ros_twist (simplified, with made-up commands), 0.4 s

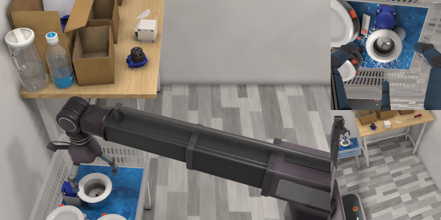R 297 743 526, 1 0 -100, 87 -49 1, 118, tips 0 -67 147, 58 33 147, -58 33 147. Camera -395 455 1507, 69 6 -72, 5 -100 -4

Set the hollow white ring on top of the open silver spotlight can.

twist: {linear: {x: 0.000, y: -0.001, z: 0.095}, angular: {x: 0.00, y: 0.00, z: 0.00}}
gripper: {position: 0.119}
thumb: {thumb_x: 0.000, thumb_y: 0.000, thumb_z: 0.000}
index: {index_x: 0.000, index_y: 0.000, index_z: 0.000}
middle: {middle_x: 0.000, middle_y: 0.000, middle_z: 0.000}
